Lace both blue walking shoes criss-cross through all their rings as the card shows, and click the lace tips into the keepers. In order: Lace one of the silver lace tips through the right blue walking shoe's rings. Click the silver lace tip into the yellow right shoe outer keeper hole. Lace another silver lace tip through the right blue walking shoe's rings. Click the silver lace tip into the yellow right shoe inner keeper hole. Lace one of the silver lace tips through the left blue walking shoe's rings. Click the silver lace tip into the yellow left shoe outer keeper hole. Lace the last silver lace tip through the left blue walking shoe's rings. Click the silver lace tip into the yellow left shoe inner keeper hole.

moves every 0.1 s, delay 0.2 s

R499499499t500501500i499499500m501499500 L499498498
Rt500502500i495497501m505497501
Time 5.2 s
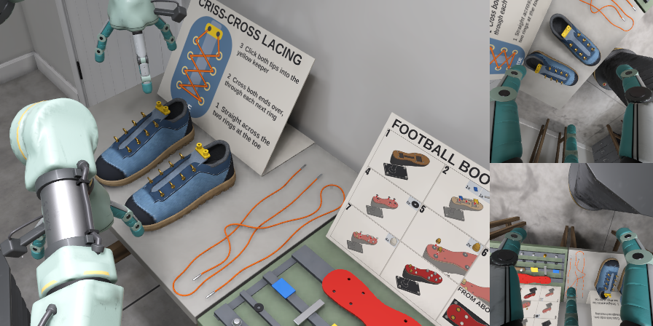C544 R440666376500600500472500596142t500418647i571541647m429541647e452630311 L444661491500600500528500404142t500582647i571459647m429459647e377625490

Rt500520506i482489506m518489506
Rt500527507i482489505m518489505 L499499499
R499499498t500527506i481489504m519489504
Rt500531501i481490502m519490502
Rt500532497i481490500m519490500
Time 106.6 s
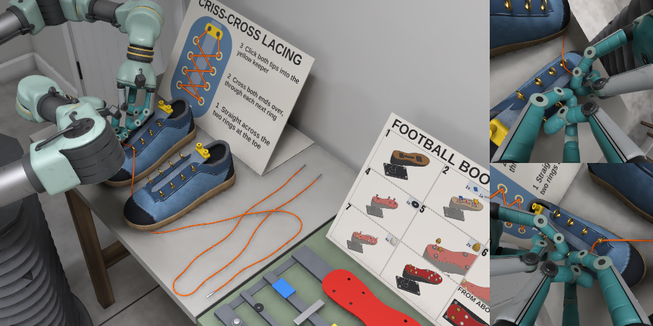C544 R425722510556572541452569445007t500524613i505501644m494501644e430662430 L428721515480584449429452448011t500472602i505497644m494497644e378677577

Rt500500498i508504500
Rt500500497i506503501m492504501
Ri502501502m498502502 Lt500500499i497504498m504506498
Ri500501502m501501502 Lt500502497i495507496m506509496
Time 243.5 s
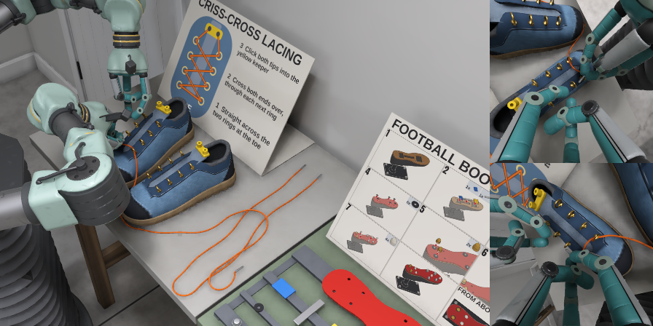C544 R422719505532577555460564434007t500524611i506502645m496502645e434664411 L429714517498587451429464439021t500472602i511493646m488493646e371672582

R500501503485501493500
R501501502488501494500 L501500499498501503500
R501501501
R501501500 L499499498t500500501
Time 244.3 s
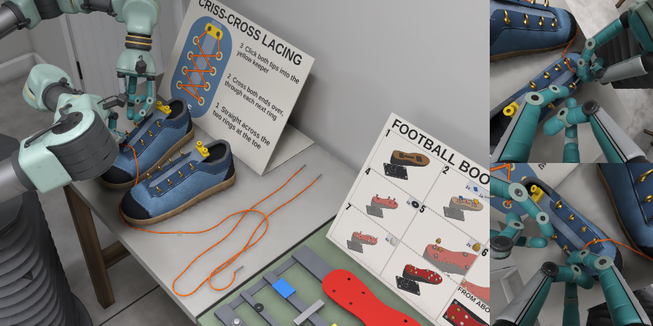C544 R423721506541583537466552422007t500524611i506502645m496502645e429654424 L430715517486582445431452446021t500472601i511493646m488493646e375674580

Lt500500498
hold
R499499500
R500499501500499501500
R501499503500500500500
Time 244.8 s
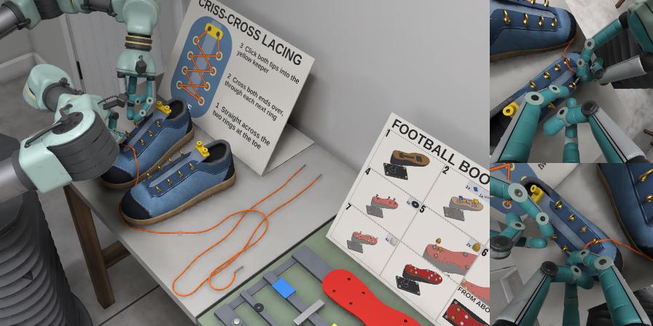C544 R423721506541583537466552422007t500524611i506502645m496502645e429654424 L430716517486582445431452446021t500472601i511493646m488493646e375674580

R501499503501500500500 Lt500500501
R501499503505503498500
R500500503509505496500 Lt500500502
R500501502512508493500
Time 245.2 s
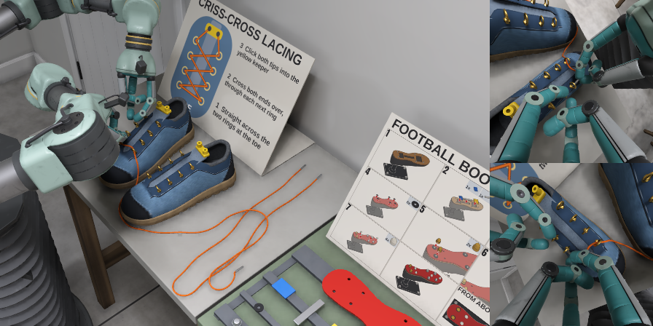C544 R424721507541583537466552422007t500524611i506502645m496502645e429654424 L430716517486582445431452446021t500472601i511493646m488493646e375674580

R499501502514509491500
R499501502513509492500 Lt500500498
R498500501511507493500
R499500501507505496500
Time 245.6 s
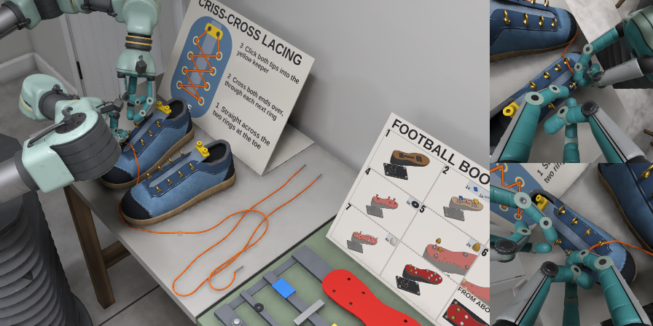C544 R425722509551574544464564433007t500524611i506502645m496502645e429656426 L430716517486582445431452446021t500472603i511493646m488493646e375674580

R499499499
R499499499502501499500
Lt500500501
hold
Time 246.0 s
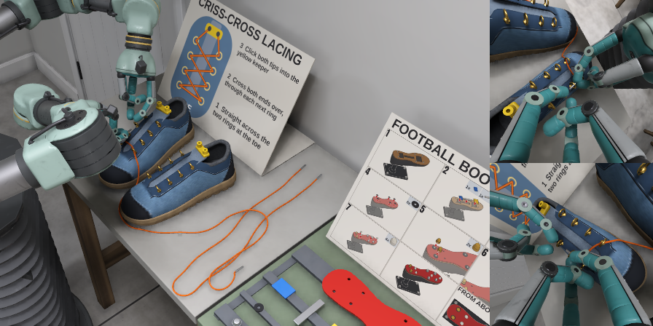C544 R425722509557568546463571440007t500524611i506502645m496502645e429657428 L430716517486582445431452446021t500472600i511493646m488493646e375674580

R499498499 Lt500500502
L498500498
L497503496
L496506494t500500498
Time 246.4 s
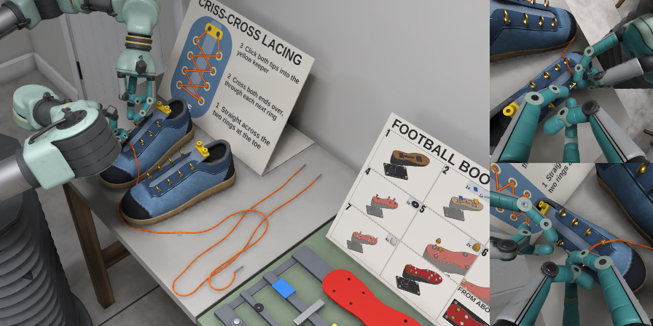C544 R424722509557568547464572440007t500524611i506502645m496502645e429657429 L430716517486582445431452446021t500472602i511493646m488493646e375674580

L495509492
L495509492t500501498
L495509493
L497507494t500500501
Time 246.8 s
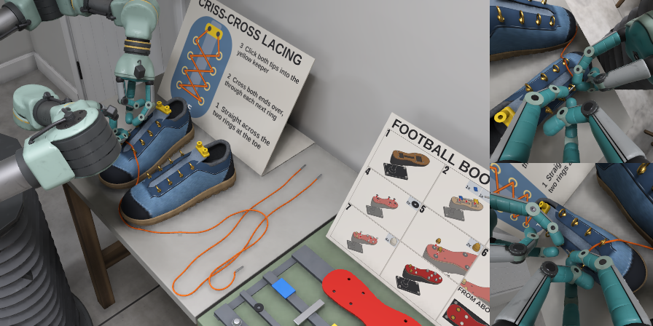C544 R425722509557568547464572440007t500524611i506502645m496502645e429657429 L429718516486582445431452446021t500472601i511493646m488493646e374675580

L498505495
L499503496
Lt500500501
L499500498t500500501
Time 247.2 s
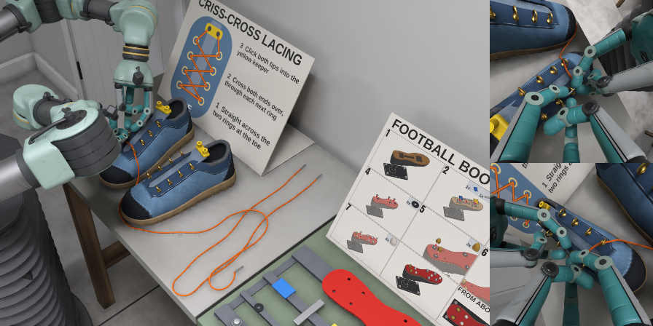C544 R425722509557568547464572440007t500524611i506502645m496502645e429657429 L428721514486582445431452446021t500472601i511493646m488493646e374677580

hold
Lt500500498
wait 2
L499498498
L498498498t500500501
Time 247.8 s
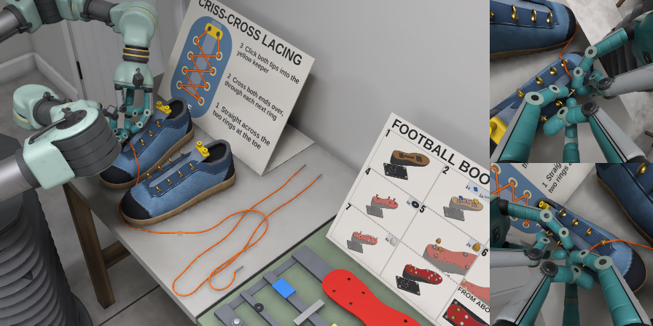C544 R425722509557568547464572440008t500524611i506502645m496502645e429657429 L428721514486582445431452446021t500472600i511493646m488493646e375677580

hold
Lt500500502
hold
hold
Li491506497m508505498
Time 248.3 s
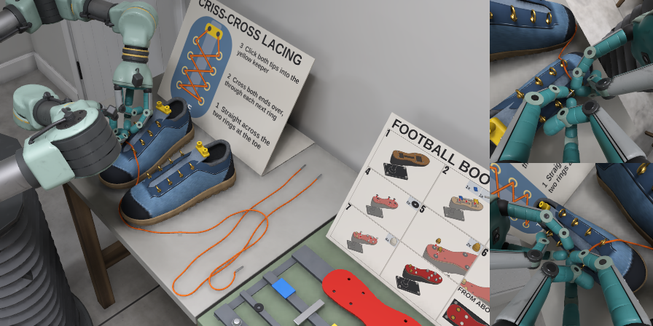C544 R425722509557568547464572440007t500524611i506502645m496502645e429657429 L428721513486582445431452446021t500472602i511493646m488493646e374677580

Lt500500498i491506496m510506496
hold
Li494503497m509505495
Li492503496m511505494
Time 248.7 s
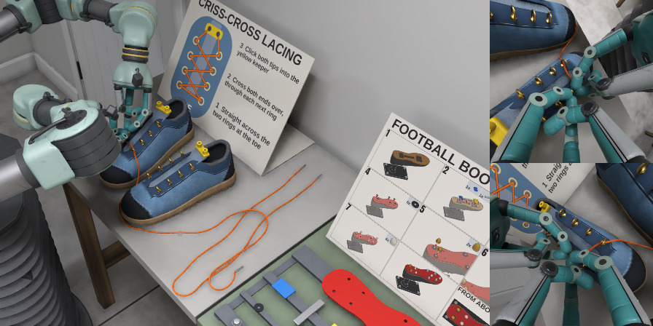C544 R425722509557568547464572440008t500524611i506502645m496502645e429657429 L428721514486582445431452446012t500472601i506497644m493496645e374677580

Lt500500501i488504494m514506493
Li486505492m514506492
L499498498499501500500i484504490m516505490
Lt500500502i482503489m517505489
Lt500500501i481502489m518504489
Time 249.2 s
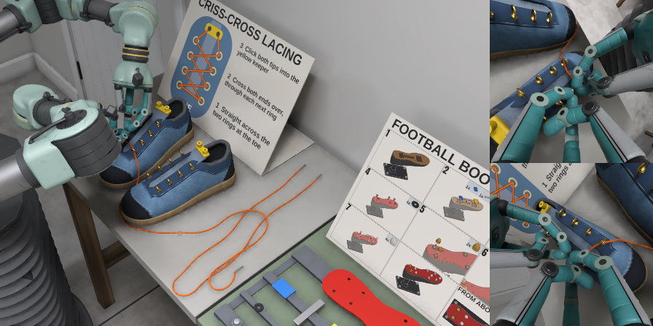C544 R424722509557568547464572440007t500524611i506502645m496502645e429657428 L428721514486582445431452446011t500472601i506499645m495499645e374677580

L499498498500500500500i481501489m518503489
Lt500500498i480500489m519502489
Li480499488m519501488
L499499498
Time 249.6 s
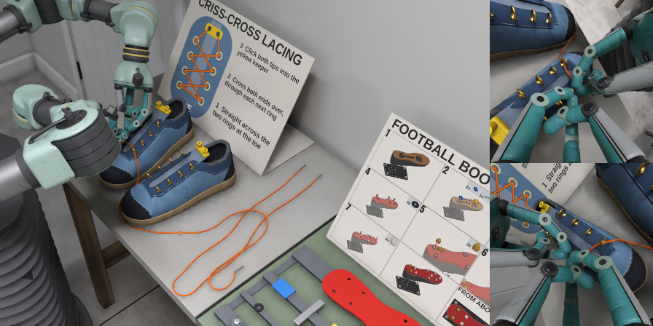C544 R424722509557568547464572440008t500524611i506502645m496502645e429657428 L428721514486582444431452447010t500472602i505498645m495498645e374677580

hold
Rt500500502i509505501m491505501
Ri508505500m492505500
Rt500500499i508504500m492504500
Ri506503502m494503502 Lt500500502i496504496m506503496
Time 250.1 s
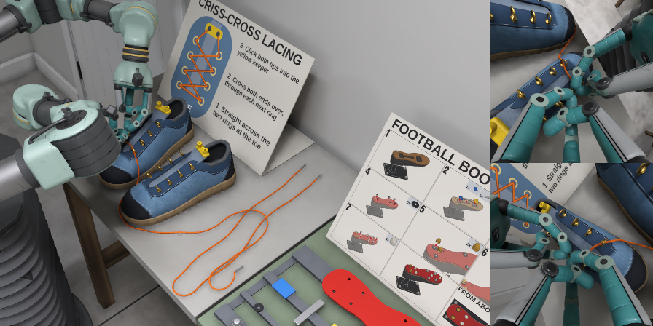C544 R425722509557568547464572440011t500524613i508504644m494504644e429657428 L428721514486582445431452446011t500472601i505497645m494497645e375677580

Ri501501502m498501502 Li494506494m509505494
Ri498500501 Li492507493m511506492
Lt500500498i489507491m513506490
Rt500500501i498499500m501499500 Lt500502498i486506490m515505490
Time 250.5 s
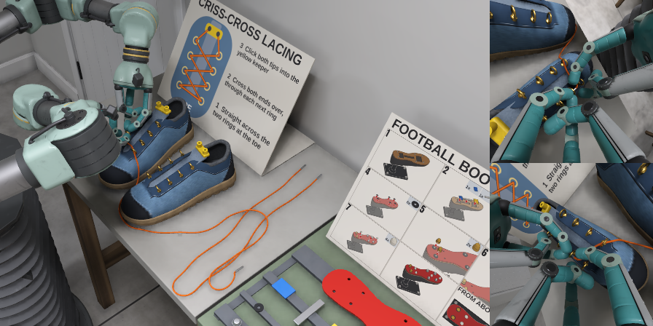C544 R425722509557568547464572440021t500524611i514508647m487508646e429657429 L428721514486582445431452446011t500472602i506498644m495498644e375677580

Lt500504500i484505489m517504489
Rt500500502 Lt500500499i495498499m504498499
Rt500500502 Lt500499500i492496499m507497499
Rt500500502 Lt500498500i489496498m509496497
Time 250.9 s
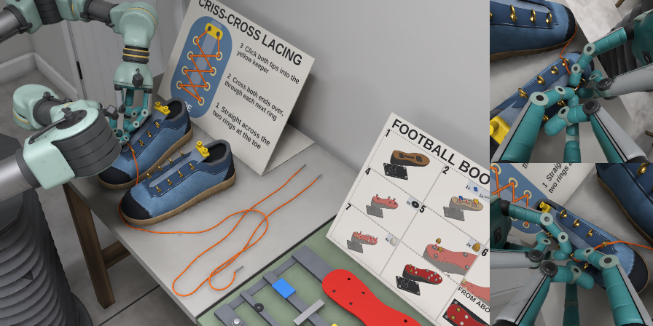C544 R425722509557568547464572440019t500524612i512507647m488507646e429657428 L428721514486582445431452446009t500474601i506500643m495500643e375677580

Lt500499501i486497495m512498495
Lt500499502i485501492m515501492
Li485503491m516504490
hold
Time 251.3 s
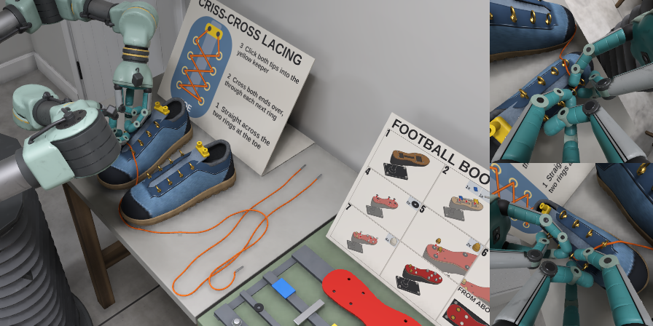C544 R424722509557568547464572440019t500524614i512507647m488507646e429657428 L428721513486582444431452446012t500472601i504495646m494495646e375677580

R496497497 L499499499501500499500
R493494494 L499498499502500498500
R488490489 L498497498507498494500
R485487486 L497496498511497490500
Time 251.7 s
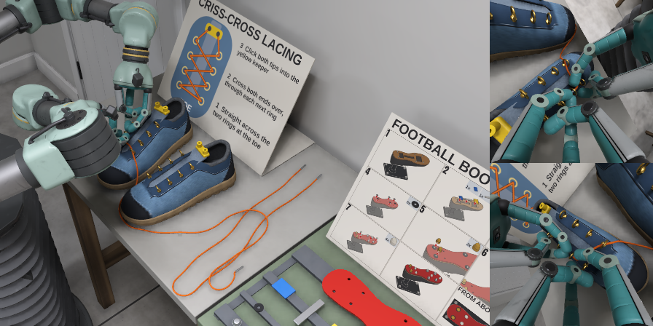C544 R424721509557568547464572440019t500524614i512507647m488507646e429657429 L428721514486582445430452446012t500472602i504496645m495496645e375677580

R485487486 L496496497515497487500
R488490488 L496496497517496486500
R493494492 L496496497517496485500
L497496497517496485500
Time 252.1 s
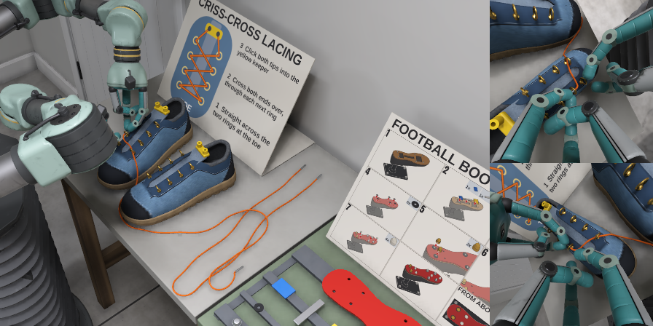C544 R420718505557568547464572440019t500524614i512507647m488507646e428653428 L427721514497589455428467439012t500472602i504496645m495496645e373675581

L497496497517496485500
L497495497517496484500
L497494498516496485500
L496494499515495486500
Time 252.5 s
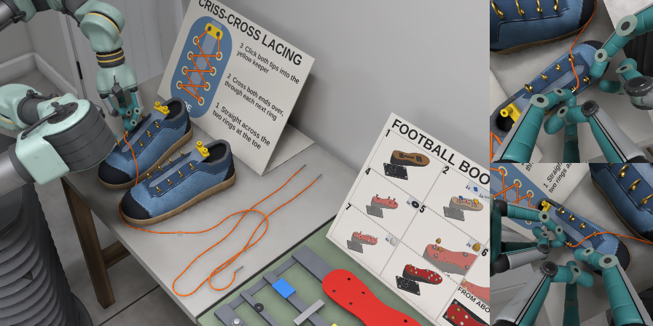C544 R419717504557568547464572440019t500524614i512507647m488507646e428652427 L427720514515595474427493432011t500472603i504496645m495496645e372669581

L496494501512493488500
L494496503508491491500
L494496505504490493500
L493496506501489495500
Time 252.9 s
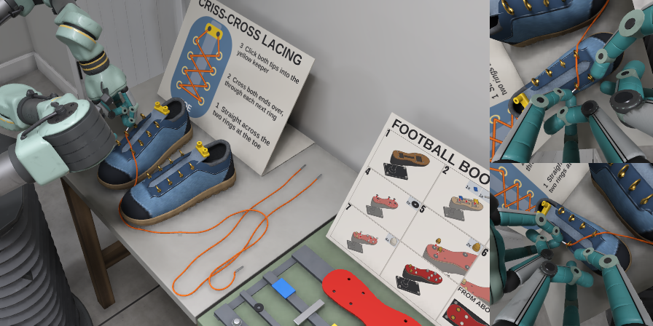C544 R419717504557568547464572440019t500524614i512507647m488507646e428652427 L427719514531595491433515428012t500472602i504496645m494496645e372663579

R500497499500499501500 L493496507499489496500
R502496500500499503500 L493495506498490497500
R506492500499498506500 L495491503498493498500
R510489500499496510500e509507473 L497488499498496500500
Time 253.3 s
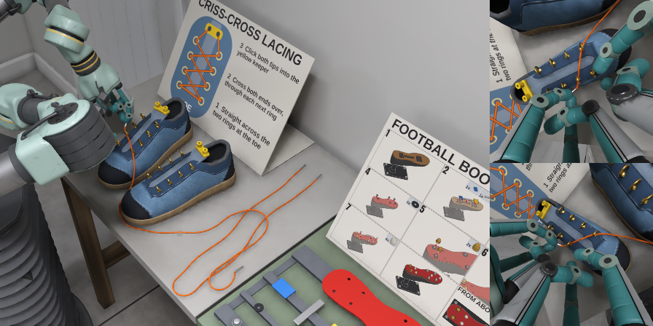C544 R419717504556568547464571440019t500524614i512507647m488507646e428652427 L425718517538593496443520420012t500472602i504496645m494496645e370662580

R513485501499495513500 L501488497495500504500
R514484501500495515500 L505490496492503509500
R514484502500495515500 L507493496488506512500
R514485502500495514500 L509495496485507514500
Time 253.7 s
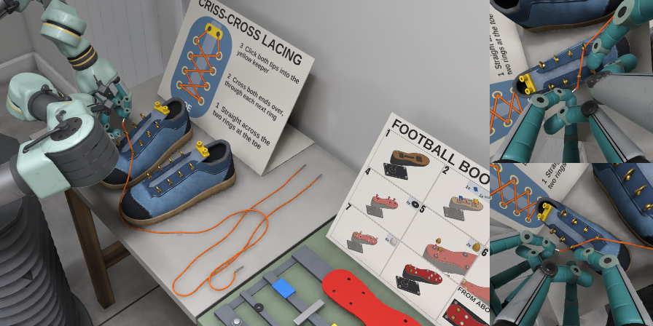C544 R422714505546574548458566438018t500524614i512507647m488507646e430653420 L424715517536593494446516417012t500472603i504496645m494496645e368661581

R512486502500495512500 L510497496484507515500
R510489501500496510500 L510497496484507515500t500500499i497504496m504504496
R506492500500497507500 L510497496484507515500i496505495m507506494
L510497496484507514500t500500501i496506494m510507492
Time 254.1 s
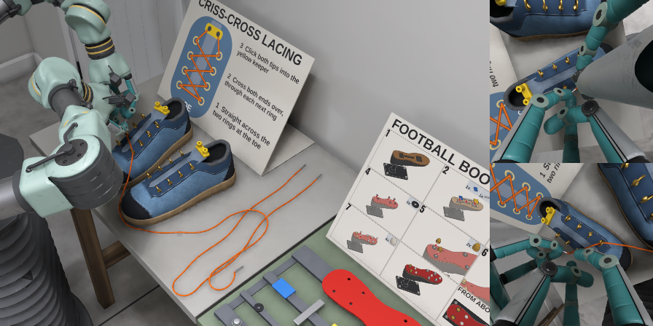C544 R426710506531581550452559435019t500524614i512507647m488507646e432657412 L427714516520595477439493421011t500472602i504496645m494496645e369664582

L509498496485506513500t500500501i493504494m512505491
L507498496488505510500i490501494m515502491
L504498497493503506500t500501498i486498494m517499491
hold
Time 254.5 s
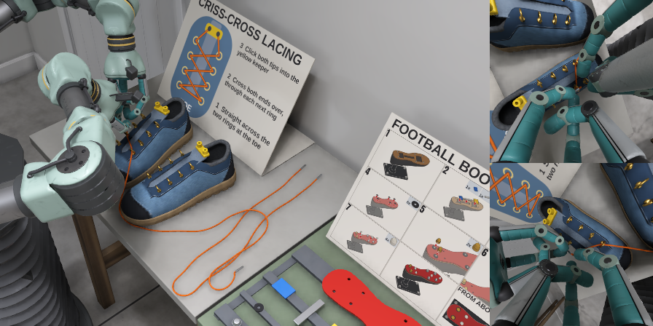C544 R427708506526582550450556434019t500524614i512507647m488507646e433658409 L430713514502591459437470429011t500472603i506502642m495502642e372668580

hold
hold
L499499499500500500500
hold
Ri501501500m499501500
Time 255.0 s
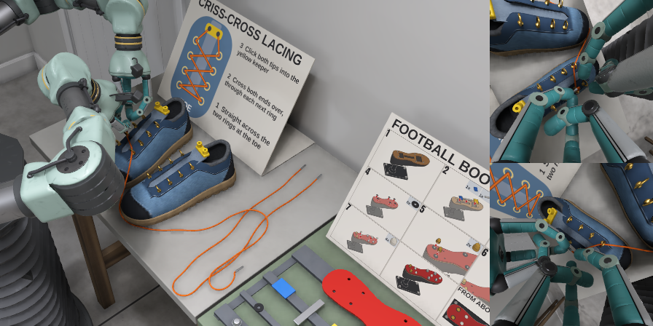C544 R427708506527582550450557434019t500524614i512507647m488507646e433658409 L431713514498589455436464432010t500472601i506499644m495499644e374670579

hold
hold
hold
hold
hold
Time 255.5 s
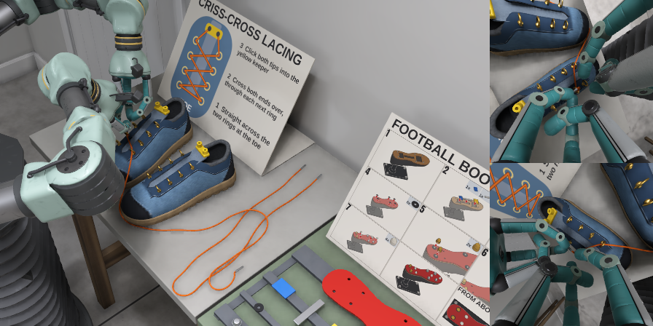C544 R427708506527582550450557434020t500524614i513507647m487508646e433658409 L431713514498589455436464432009t500473601i506499644m495499644e374670579

hold
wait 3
R498500492
R497501485499499500500
R496503476496496500500
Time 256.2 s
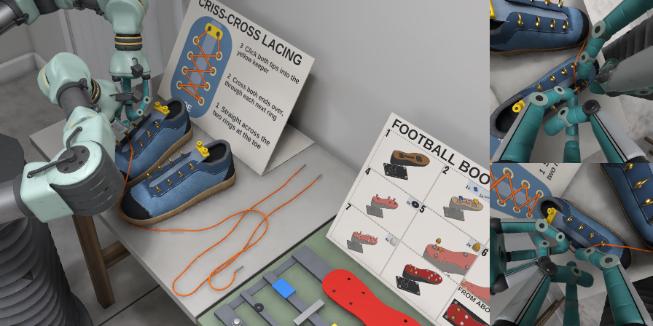C544 R427708506527582550450556434020t500524614i513507647m487508646e433658409 L431713514498589455437464432010t500473601i506499644m495499644e374670579

R496506471493492500500
R497509471490489500500
R500513473488486501500
R501517476487485502500
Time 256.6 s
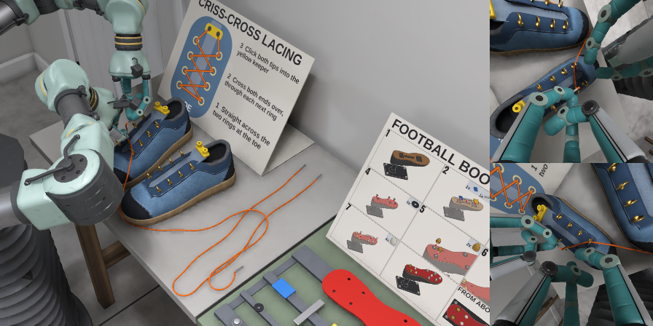C544 R426710499524585548454553429020t500524614i513507647m487508646e433658405 L431713514498589455437464432009t500473601i506499644m495499644e374670579

R503519478487484502500
R504521480487484502500
R505521481488484502500
R506520484489485503500
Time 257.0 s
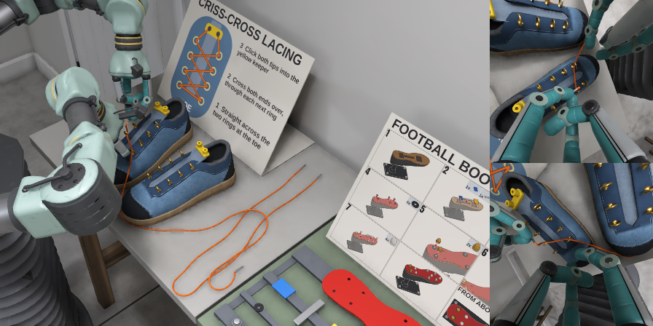C544 R426715491516590540465543417020t500524614i513507647m487508646e433658400 L431713514498589455436464432010t500473601i506499644m495499644e374670579

R506518487490486503500
R505513491493490502500
R503509494495493501500
hold
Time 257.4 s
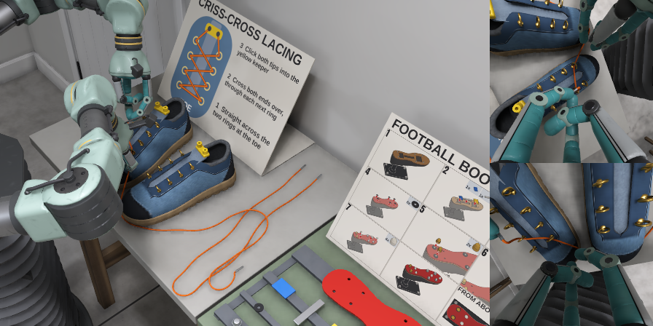C544 R428723485506596528481529406020t500524614i513507647m487508646e433660399 L431713514498589455437464432009t500473601i506499644m495499644e374670579

hold
hold
hold
hold
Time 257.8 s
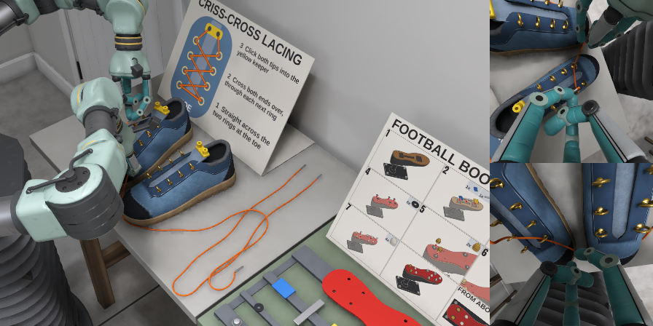C544 R429725484504597526485526405020t500524614i513507647m487508646e434660400 L431713514498589455436464432010t500473601i506499644m495499644e374670579

R500503499
R500508498
R499514497
R499517496
R499517496
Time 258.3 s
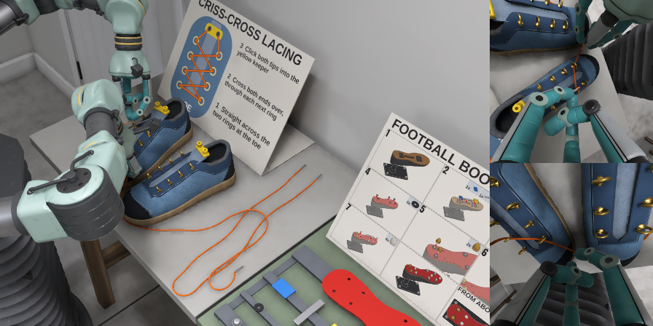C544 R429727484504597526485526405020t500524614i513507647m487508646e434661400 L431713514498589455436464432010t500473601i506499644m495499644e374670579

R499515497
R499512499
R499511499i501501500
R500511499i505503502
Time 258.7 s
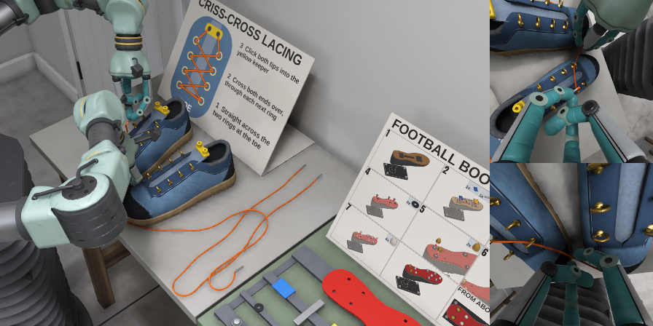C544 R429732483504597526485526405019t500524614i511506646m487508646e435665399 L431713514498589455437464432010t500473601i506499644m495499644e374670579

R501510498500501501500i509507503
Ri514511506
Ri515514506
Ri514515506
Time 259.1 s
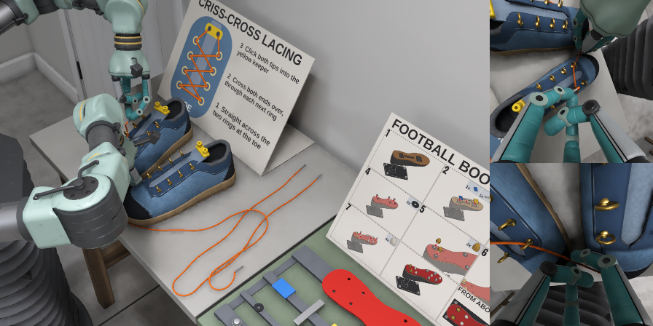C544 R428735484505597526485526405016t500524614i508503644m487508646e435666400 L430713514498589455436464432010t500473601i506499644m495499644e374670579

Ri514516506
Rt500500499i513513504
Ri511507503
Rt500500501i506499501
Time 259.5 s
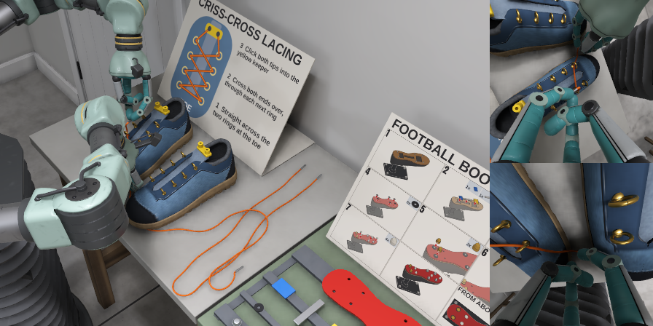C544 R429736484505597525485526405024t500524614i516513648m487508646e435667400 L431713514498589455437464432009t500473601i506499644m495499644e374670579

Ri497493498m508495499
Ri491490498
Rm506496499
hold
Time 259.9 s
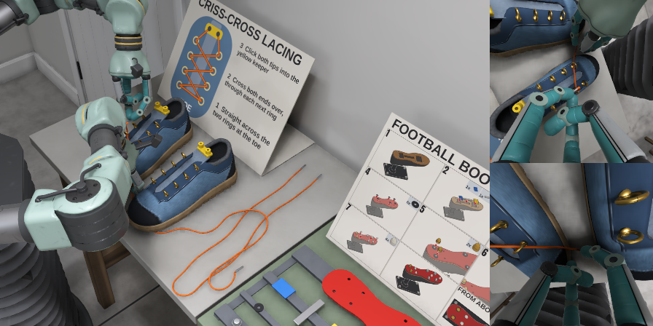C544 R429736483504597525484526405026t500524614i521514649m488507646e435667400 L431713514498589455436464432010t500473601i506499644m495499644e374670579

hold
hold
R499499499
hold
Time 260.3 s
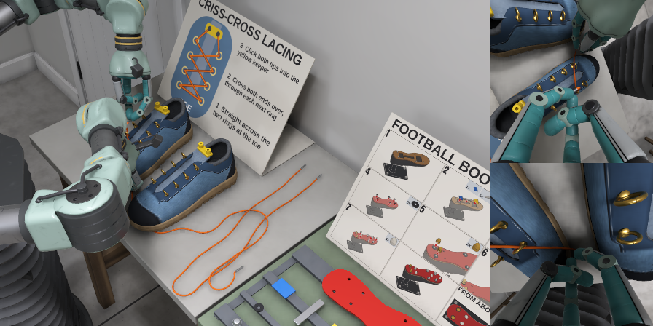C544 R429736483504597526484526405014t500524615i512506648m494503646e435668400 L431713514498589455436464432010t500473601i506499644m495499644e374670579

hold
Rt500500497
hold
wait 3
Rt500500501i502502499m492505501
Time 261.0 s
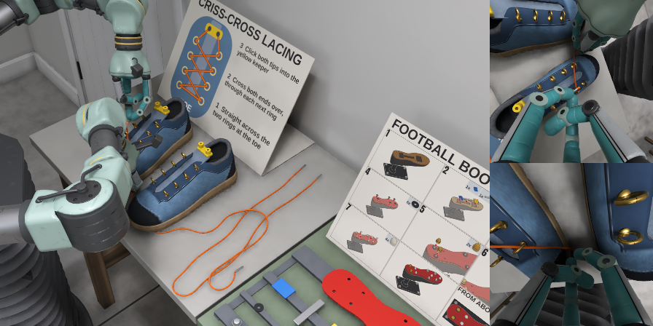C544 R429736483504597526484526405014t500524612i512506648m494503646e435668400 L431713514498589455437464432010t500473601i506499644m495499644e374670579

hold
Rt500500502
Rt500500501
Rt500500498
hold
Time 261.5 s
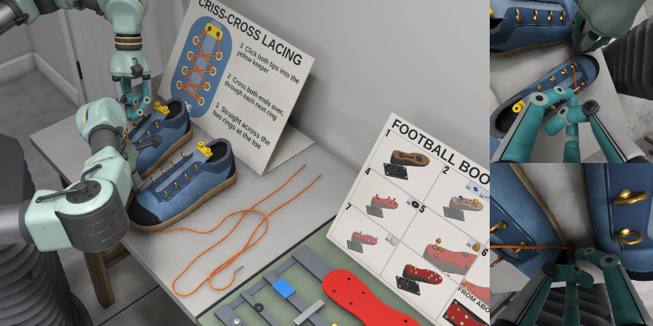C544 R429736483504597526484526405021t500524614i514508647m487508646e435668400 L431713514498589455437464432009t500473601i506499644m495499644e374670579

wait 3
R499495500t500500501
R499491500
R500485500t500500502
R501480500
R501477500t500499502
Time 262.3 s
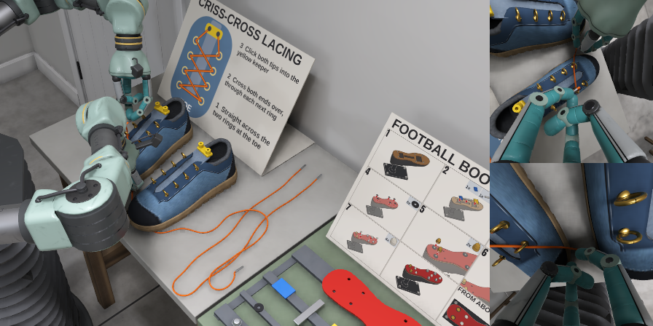C544 R429736483504597526484526405021t500524612i514508647m486508647e435667400 L431713514498589455437464432010t500473601i506499644m495499644e374670579

R500477500
R500480500
R500484500
hold
